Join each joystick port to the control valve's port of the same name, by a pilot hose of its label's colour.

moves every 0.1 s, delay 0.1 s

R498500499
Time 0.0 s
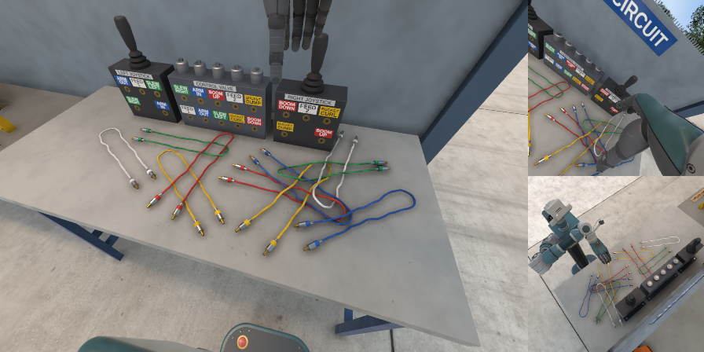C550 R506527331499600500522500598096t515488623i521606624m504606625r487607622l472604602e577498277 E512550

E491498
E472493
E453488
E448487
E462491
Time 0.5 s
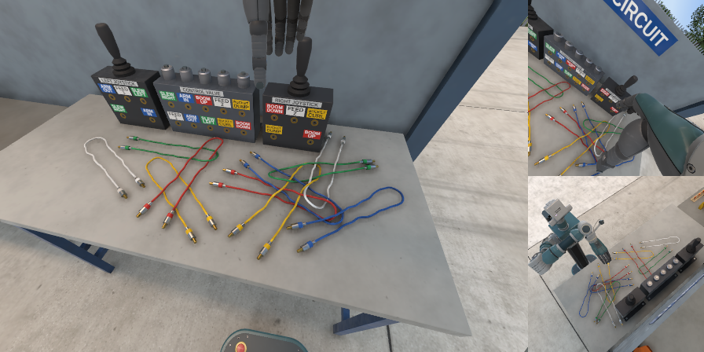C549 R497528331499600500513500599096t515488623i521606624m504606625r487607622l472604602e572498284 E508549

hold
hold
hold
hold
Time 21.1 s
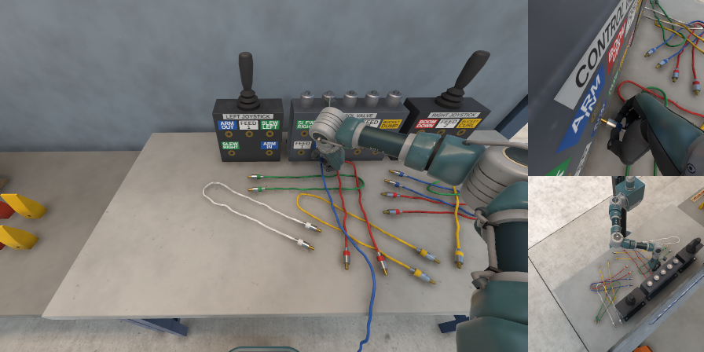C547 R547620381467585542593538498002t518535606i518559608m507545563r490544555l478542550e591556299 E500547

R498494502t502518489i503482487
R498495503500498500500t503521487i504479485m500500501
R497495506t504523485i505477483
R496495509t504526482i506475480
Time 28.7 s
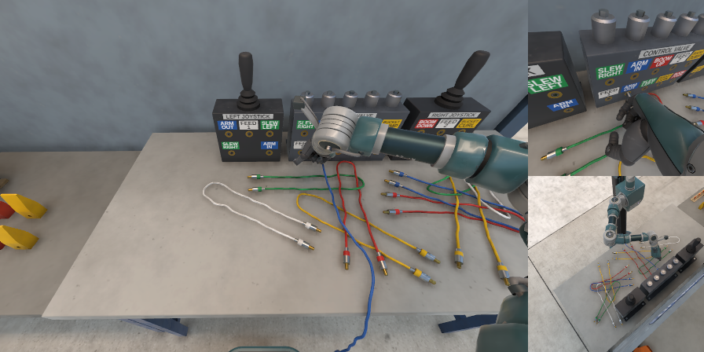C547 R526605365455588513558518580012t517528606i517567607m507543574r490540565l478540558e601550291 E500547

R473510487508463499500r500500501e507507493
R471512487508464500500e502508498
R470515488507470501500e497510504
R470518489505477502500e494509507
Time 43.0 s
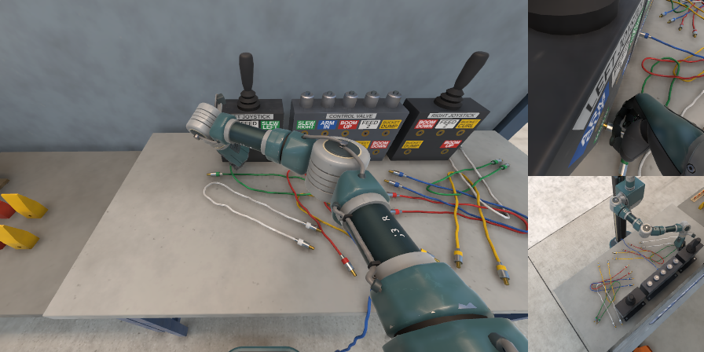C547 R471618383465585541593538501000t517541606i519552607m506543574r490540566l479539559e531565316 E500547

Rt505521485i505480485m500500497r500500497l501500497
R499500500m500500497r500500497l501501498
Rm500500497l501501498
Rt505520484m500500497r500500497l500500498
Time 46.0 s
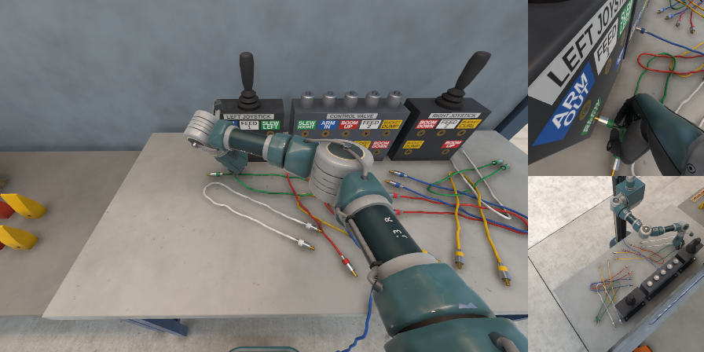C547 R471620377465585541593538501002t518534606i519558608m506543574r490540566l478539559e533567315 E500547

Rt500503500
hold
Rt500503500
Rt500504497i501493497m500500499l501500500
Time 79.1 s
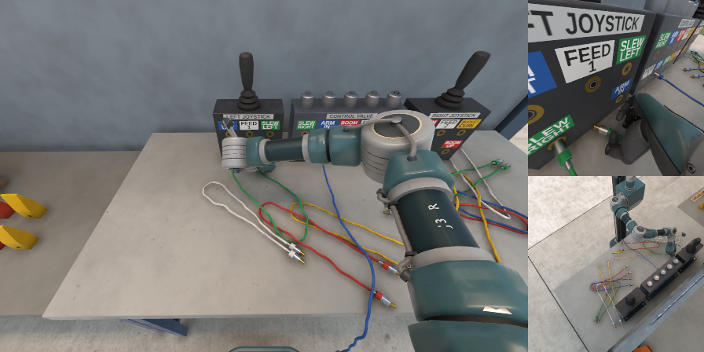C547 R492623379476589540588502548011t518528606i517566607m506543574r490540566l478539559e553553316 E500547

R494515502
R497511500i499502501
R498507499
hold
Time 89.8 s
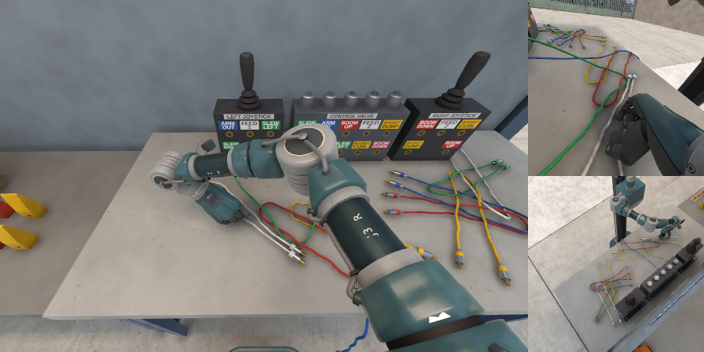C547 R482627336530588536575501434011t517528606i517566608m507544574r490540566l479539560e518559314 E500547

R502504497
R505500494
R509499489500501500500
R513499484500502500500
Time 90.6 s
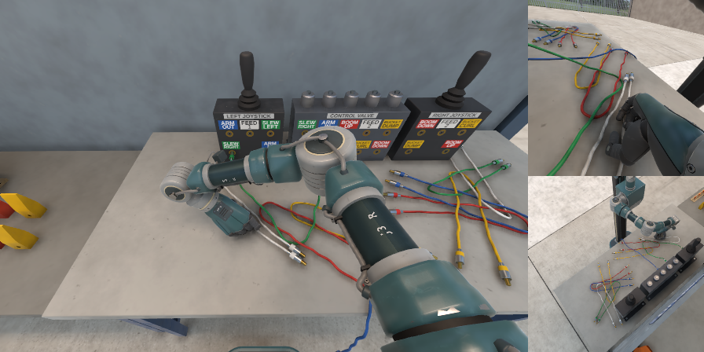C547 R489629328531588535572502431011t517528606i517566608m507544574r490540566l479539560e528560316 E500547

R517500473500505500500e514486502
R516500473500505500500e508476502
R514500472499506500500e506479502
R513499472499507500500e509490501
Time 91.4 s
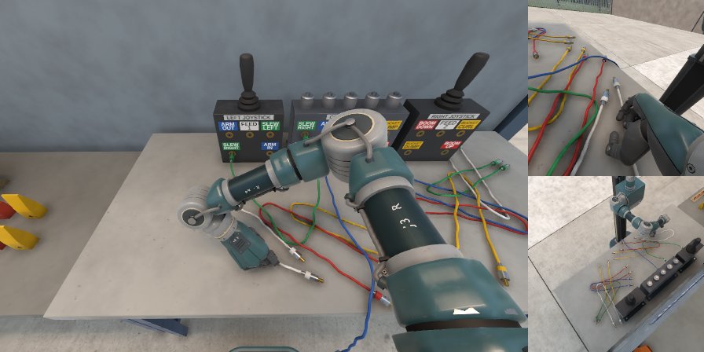C547 R501629307536588530560502420011t517528606i517566608m507544574r490540566l479539560e537553317 E500547

R501500495
Ri500501500
R499500499
hold
R500499499
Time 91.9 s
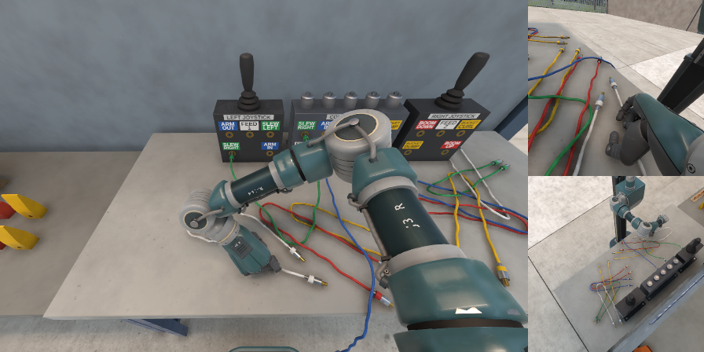C547 R502629304537588529558502419011t517528606i518566608m507544574r490540566l479539560e538554317 E500547

R500494499
R502487498500501500500
R508477494500504500500
R515472489500510499500
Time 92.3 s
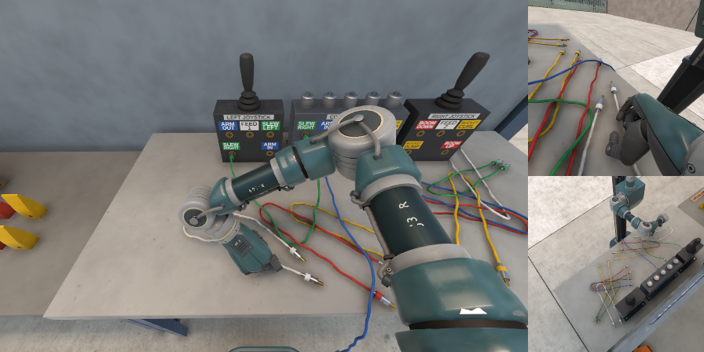C547 R503626303537589528557502418011t517528606i517566608m507544574r490540566l479539560e539552317 E500547

R518476486500521499500
R517484485500531500500
R516490486500537500500
R515494487500538500500
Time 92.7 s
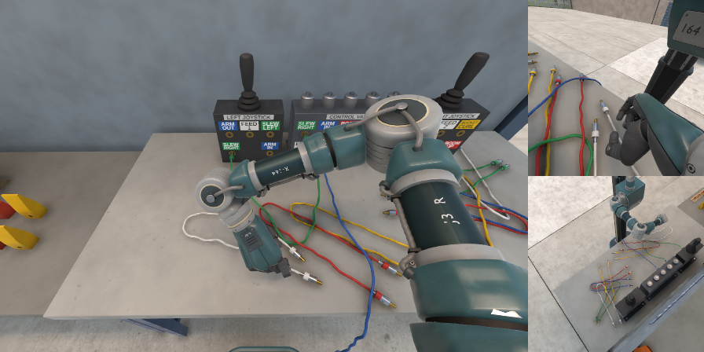C547 R511617298544588514527502404011t517528606i517566608m507544574r490540566l479539560e551547316 E500547

R514497488500536499500
R512500489499532499500
R509503491499523500500
R506505493500513500500
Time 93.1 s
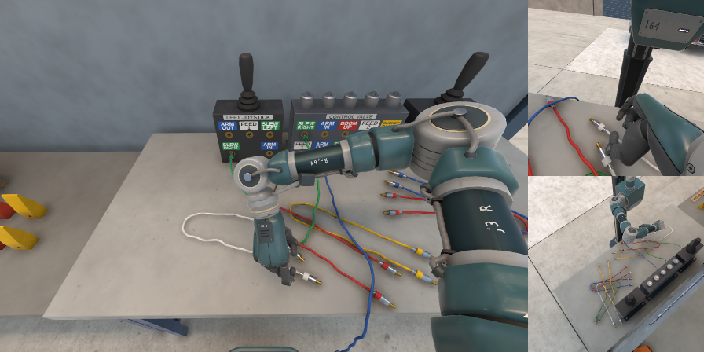C547 R516616292546588491478502403011t517528606i517566608m507544574r490540566l479539560e569547312 E500547

R502504496500506500500
hold
hold
hold
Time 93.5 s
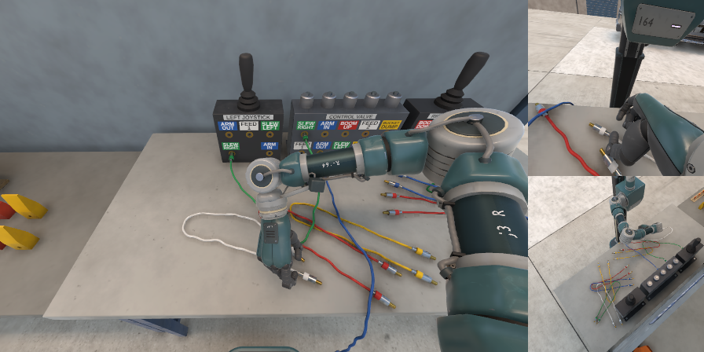C547 R518617291545588487470501405011t517528606i517566608m507544574r490540566l479539560e574548309 E500547

R499500504501502500500
R497500510501507500500
R495500518500515500500
R494501523500523500500
R494501527500527500500
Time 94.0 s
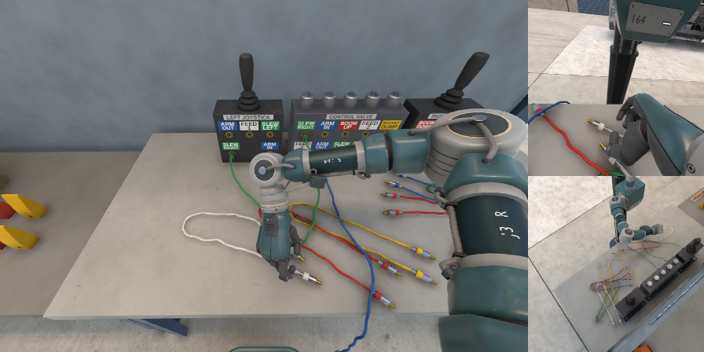C547 R517618295543588482460502409011t517528606i517566608m507544574r490540566l479539560e576549309 E500547

R495502526500525499500
R495504520501518499500
R496505512501509500500
R497503505500503500500
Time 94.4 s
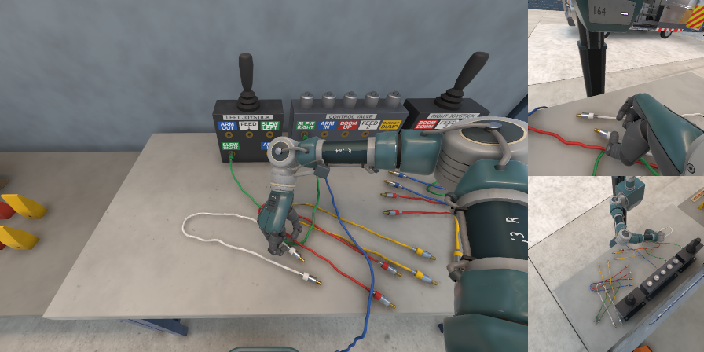C547 R514619305536588469431502427011t517528606i517566608m507544574r490540566l479539560e580550307 E500547

R499500501500501500500
hold
hold
R502503496500504500500
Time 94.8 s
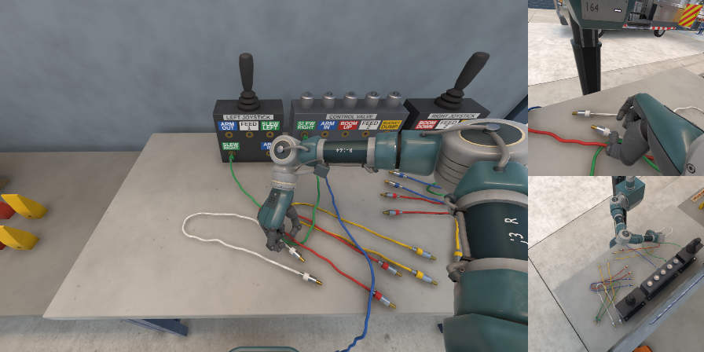C547 R514619307534588468429502430011t517528606i517566608m507544574r490540566l479539560e580551307 E500547

R506508493500509500500
R509514491500513500500
R509517491501514500500
R506515493501509500500e513504492
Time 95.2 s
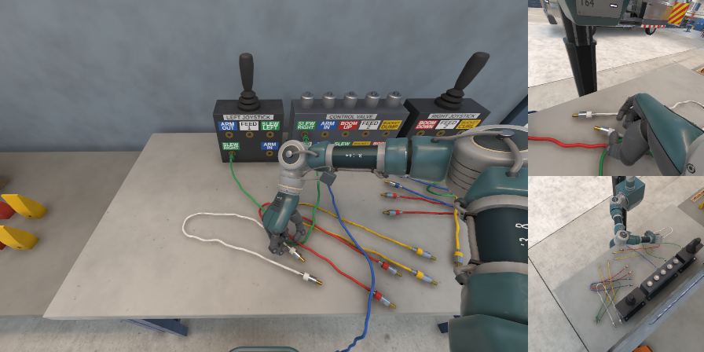C547 R516622305530588464422502438011t517528606i517566608m507544574r490540566l479539560e585552304 E500547

R502510496e505503498
R496506497e499502501
R494504496e497502502
R493503495500500500500
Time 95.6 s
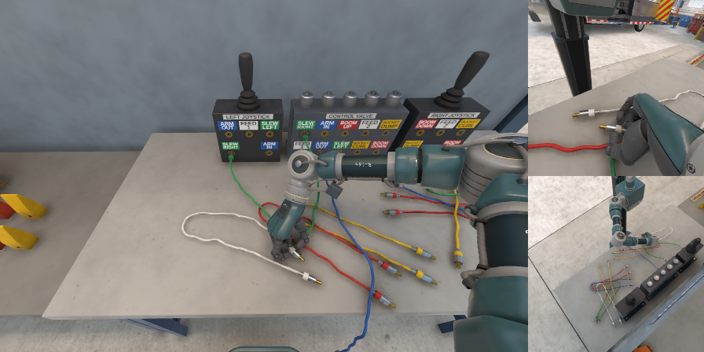C547 R517627303527589462417502444011t517528606i517566608m507544574r490540566l479539560e588554302 E500547

R493503495
R495504496t500499500
R497505497
hold
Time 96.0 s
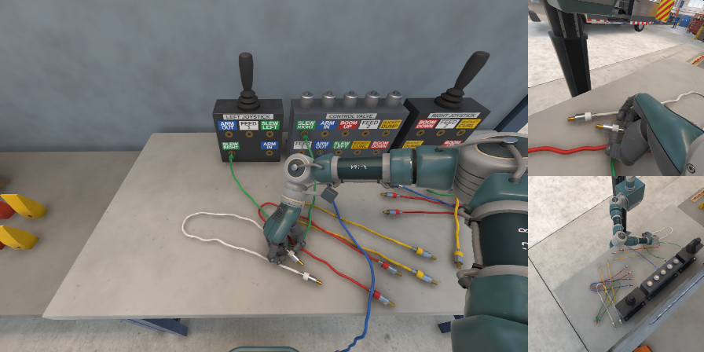C547 R515628301527588462417502444012t518528606i517566608m507544574r490540566l479539560e587554303 E500547

R499503499t499500501
hold
hold
Ri500499500
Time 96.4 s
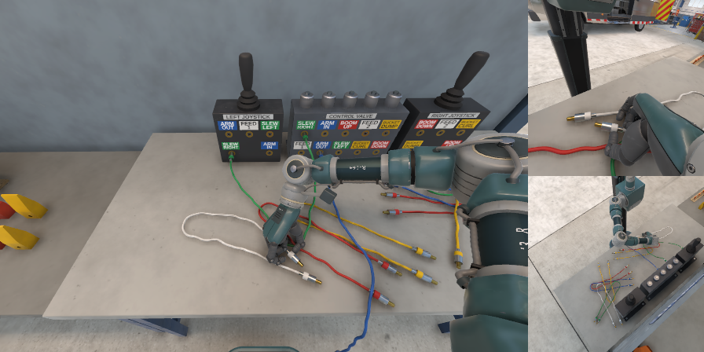C547 R515629301528589463417502444012t518527606i518566608m507544574r490540566l479539560e586554303 E500547

hold
R500502498
R502500497499498500500
R505499496499496500500t498501501
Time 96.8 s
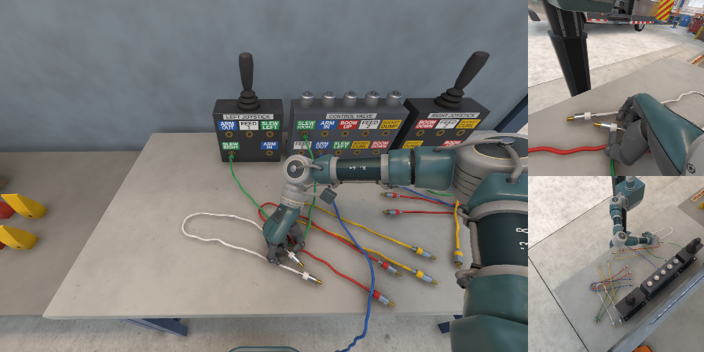C547 R515629301527589463417502444012t518527606i518566608m507544574r490540566l479539560e586554303 E500547

R505499495500495500500
R505500496500496500500
Ri500501500
Rt500499500
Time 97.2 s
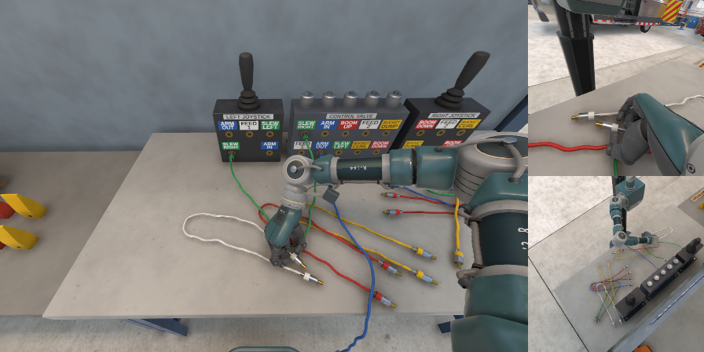C547 R517628300530589464420502440011t516529607i518565608m507544574r490540566l479539560e587554303 E500547

hold
Rt501498500
R500499499
R500495500
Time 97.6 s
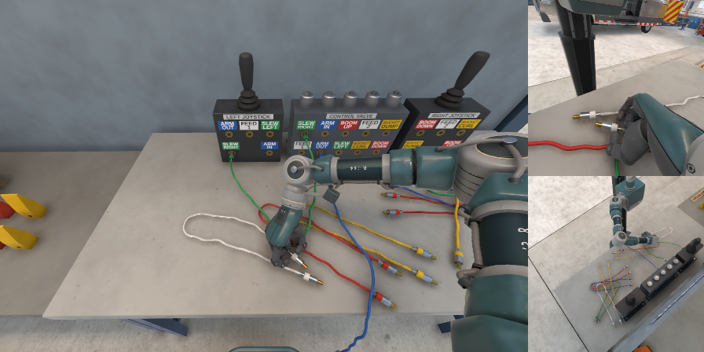C547 R517628300530588464421502439011t516529606i518566608m507544574r490540566l479539560e587554303 E500547

R500493500
R500493500
R500495499
R499497499
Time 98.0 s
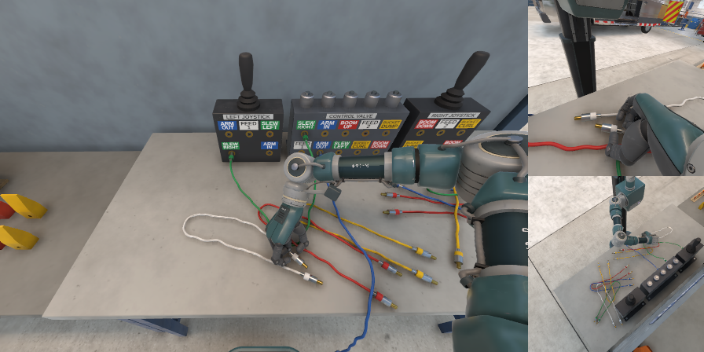C547 R518626300530588464421502439012t517527607i518566608m507544574r490540566l479539560e587553302 E500547

hold
hold
hold
R503501497500498500500
R507503494500497500500
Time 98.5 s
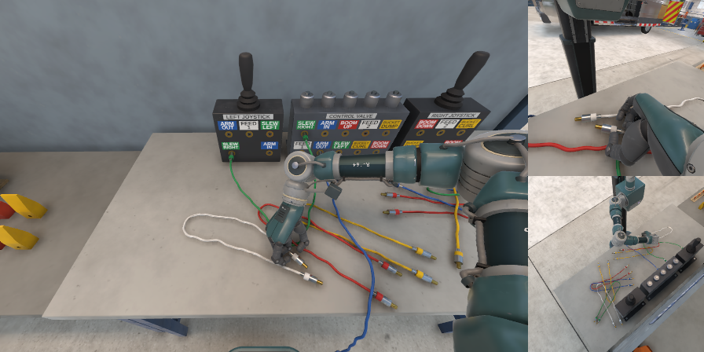C547 R518626300530588464421502439012t517527607i518566608m507544574r490540566l479539560e587553302 E500547

R506505495
R502507497500499500500
R499507499
R498506499
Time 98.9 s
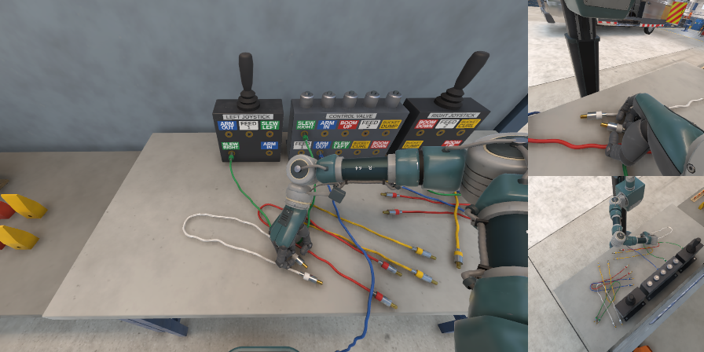C547 R520628299531588465422502437012t517527607i518566608m507544574r490540566l479539560e588554302 E500547

R499504499
R499502499t500501499
Rt500501500
Rm499500501
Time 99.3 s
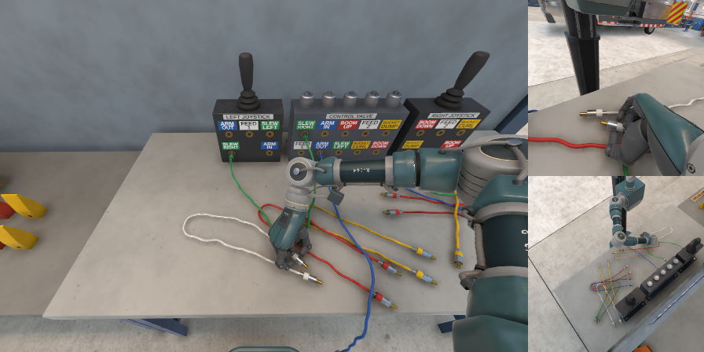C547 R520629299531588465422502437012t518527606i518566607m507544574r490540566l479539560e588554302 E500547

hold
Ri499500501
hold
Rt500504500i500496501
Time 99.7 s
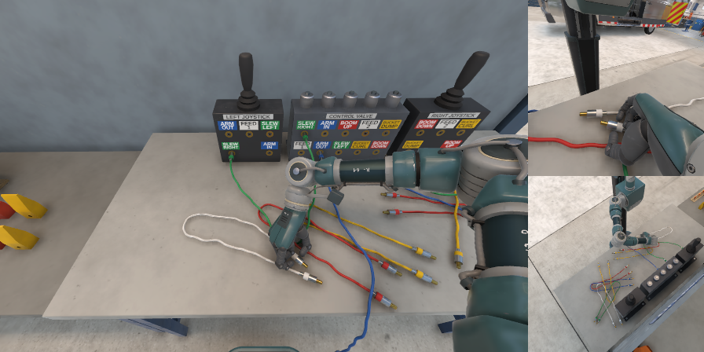C547 R520629299531588465422502437012t518528606i518566608m506543574r490540566l479539560e588554302 E500547

R499500499t500505500i501495500
R500498499i501494500
R500499499i500494499
Ri500494500
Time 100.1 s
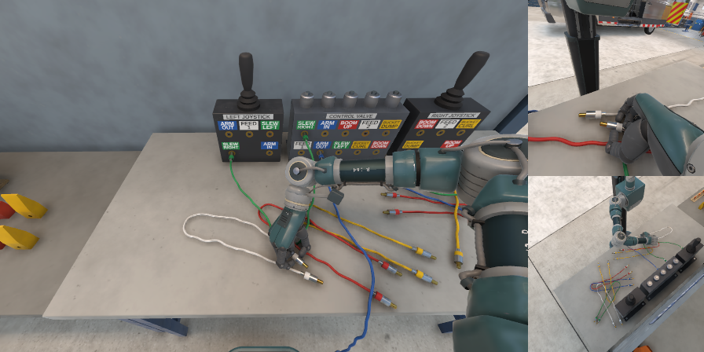C547 R520629299531588465422502437006t518531607i518562608m506543574r490540566l479539560e588554302 E500547

Rt499502500i500494500
Rt500505497i501492496m500500499l500500499
Rt502519489i504482487m501500497r500500497l500500498
Rt504529480i507474478l501500497
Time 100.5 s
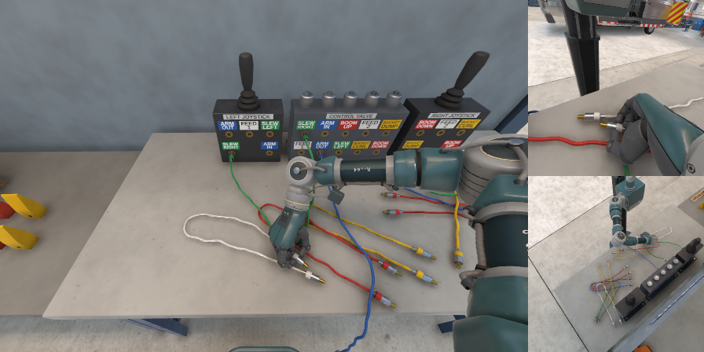C547 R520628299531588465422502437004t518532607i518558609m506543574r490540566l479539560e588554302 E500547

Rt504529480i507473478m500500497r500500497
Rt503525483i506476481m500500497r500500497l501501497
Rt502521487i505478485m500500497
Rt501519489i504480487m500500497r500500497l500500498
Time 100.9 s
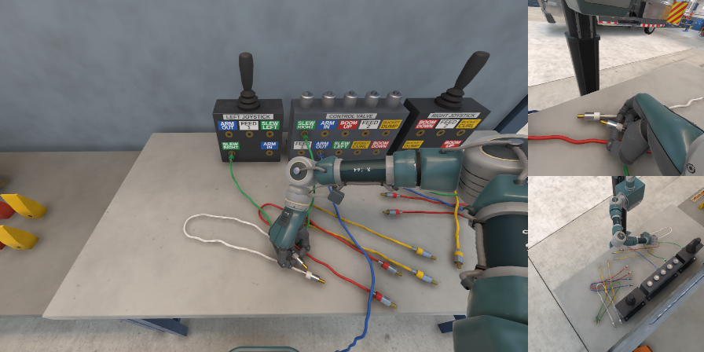C547 R520628299531588465422502437002t519534607i518558609m506543570r491540562l480539556e588554302 E500547

R499498499t500515491i503483490m500500497r500500497l500500498
R500494498m500500497l500500498
R500488497500499500500m500500497r499501497l500501498
R500483496500498500500m500500497l500501498
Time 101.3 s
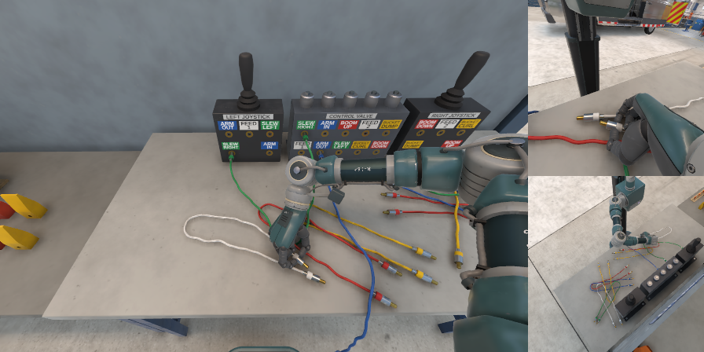C547 R520628299531588465422502437002t518534607i520558609m506543566r491540559l479540554e588554302 E500547

R499477498500496500500
R498471502500494500500
R495468506501489499500i502483489m500501499r500502499l500501499
R491467510501483498500t502517490i502482488
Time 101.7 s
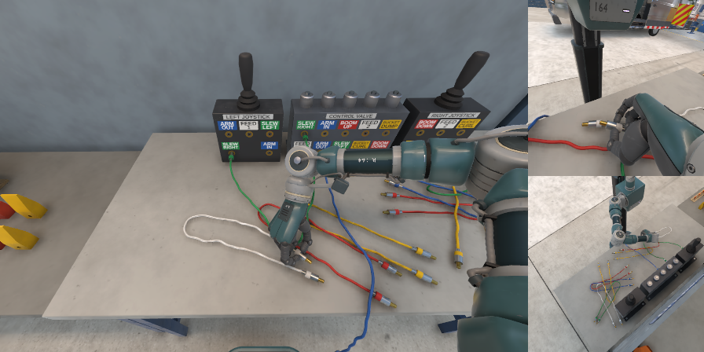C547 R520618299532589467426502433002t518533607i520558610m507543564r490541557l479541552e588549301 E500547

R489469513502478498500t502520488i503479486
R488472515502474498500t502523485i505477483m500501500
R489475515503472498500t503525483i506475481
R489477514503472498500t502523485i505477483r500501499e465483512
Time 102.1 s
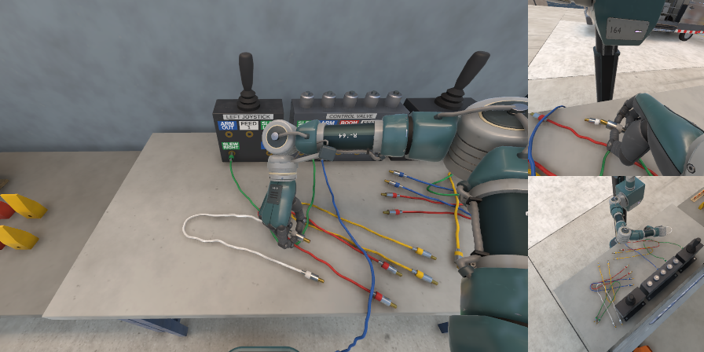C547 R517605305542588480449505414003t518534607i518558610m506545563r490542556l478542551e577542307 E500547

R489479515503472499500t502522486i505478484m500500499e466480509
R489481515503471499500t501518489i504481487l500501499e464471505
R488483516504471500500t501516491i504484489e461462500
R488485517504471500500e463460495
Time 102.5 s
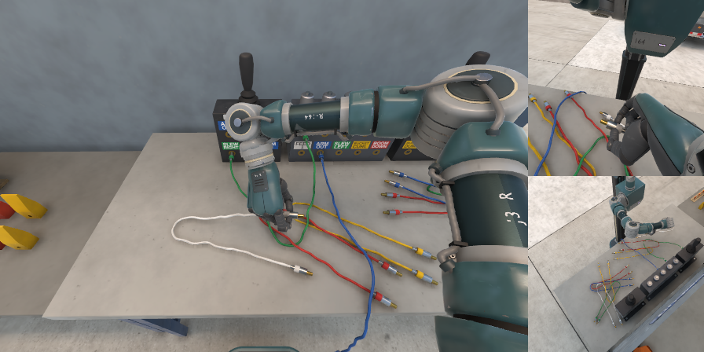C547 R513597312547588503488510401003t518533607i518558610m506545562r490543555l478542551e563533311 E500547

R488487519504472500500e469473496
R487490521504472501500e476487499
R486494524504472502500
R485498526504472502500
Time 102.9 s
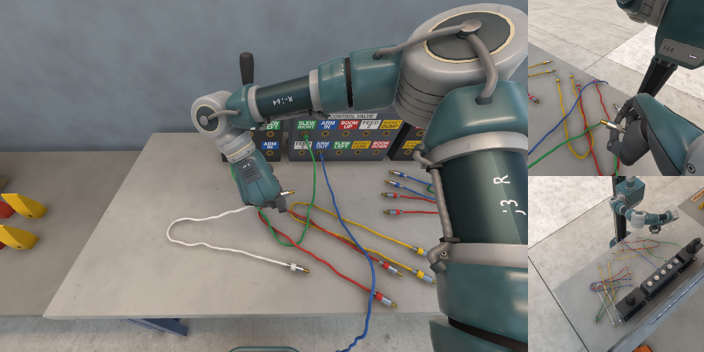C547 R508591322540587527529515406003t518533607i518558610m506545562r490543555l478543550e550521310 E500547

R484500527505472502500
R483502526505472503500t501519489i504481487m500500501l500499501
R484503526504472504500t501521486i505478484
R486504526504472504500t502524483i506476481
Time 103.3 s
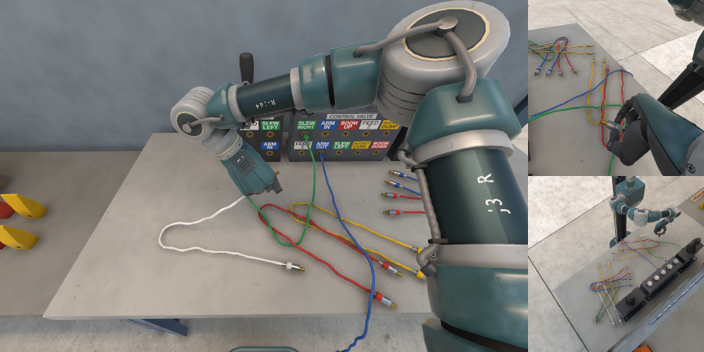C547 R501591334523586545563522426003t518533607i518558610m506545562r490543555l478542550e544521310 E500547

R486504527504472505500t503527481i506474478l501500500
R486505527503473505500t503529478i507472475
R487505528502473506500t503530477i507471474
R487506531502473506500
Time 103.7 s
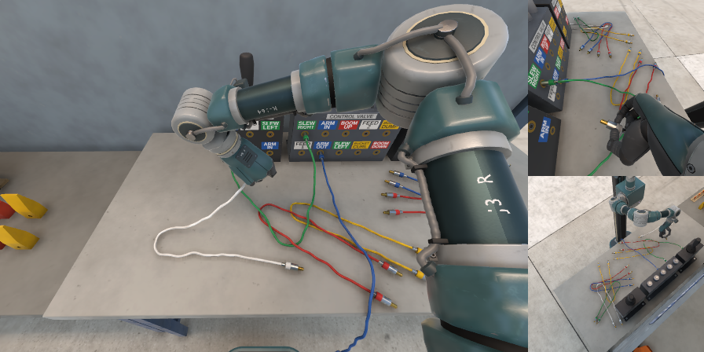C547 R494593346497584553585530457003t518534607i518558610m506545563r490543555l478542551e546522310 E500547

R487508535502475505500
R487510539501478504500
R490510538501483503500
R495510535501489502500
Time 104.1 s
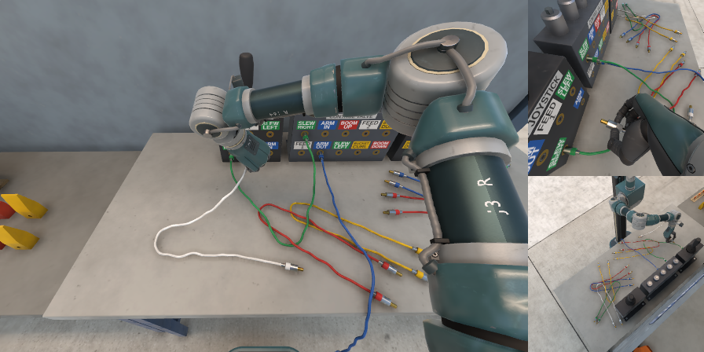C547 R489595359475583550592536487002t518535607i518559610m506545563r490543555l478542551e549526312 E500547

R499509526500494501500
R501506518500498500500
R501503509
Rt502525481i506472477m500500499
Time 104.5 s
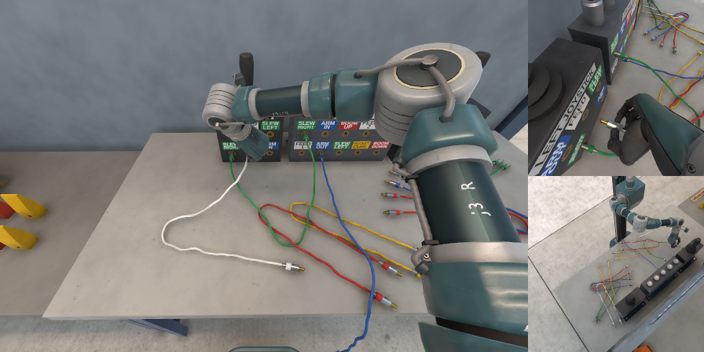C547 R487600373466582546593538501002t518535607i518559610m506545563r490543555l478542551e548530313 E500547

R499500499t501521485i505475481m500501498r499501499l500501499
Rt500517488i504479485r499501498
Rt500514491i503482488r500501499
hold
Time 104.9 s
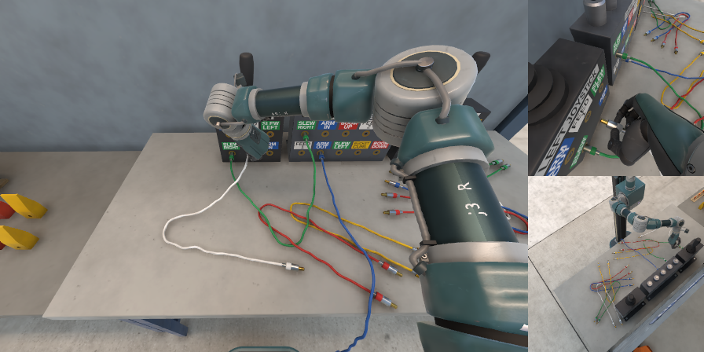C547 R487600374466582546593538501003t517534607i519558610m506546561r490544555l478543550e548531313 E500547

Rm500499501r500500501l500499501
hold
hold
R498499505497500500500
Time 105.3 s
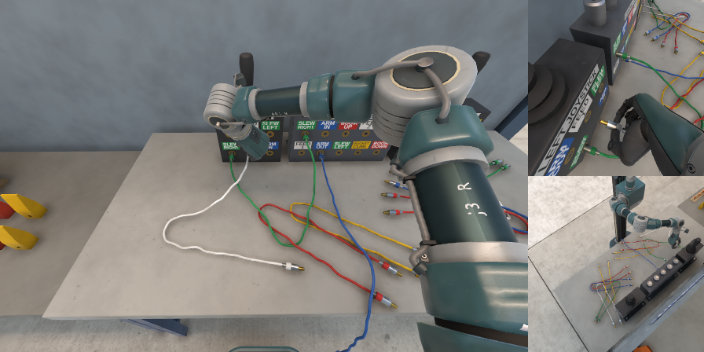C547 R487600374466582546593538501003t516534607i519558610m506545562r490544555l477542550e548531313 E500547

R498498511495499500500
R498498513495499500500
R498499510
R498499507
